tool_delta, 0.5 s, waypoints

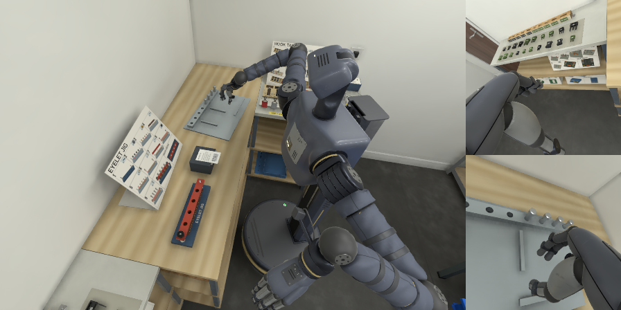R -19 871 1195, 0 100 -1, -64 0 77, 40, tips 15 19 124, 24 74 126, 6 74 125, -10 40 66, -21 40 60. L 125 674 141, 0 100 0, 91 0 42, 96, tips 15 12 123, 21 -106 124, 4 -106 125, -13 -107 122, -28 -104 102. Base. Camera 990, 2 76 65, 100 -2 0

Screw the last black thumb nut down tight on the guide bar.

R369596520500500515499t500500500i500500500m500500500r500500500l500500500 L500500500 B500500500
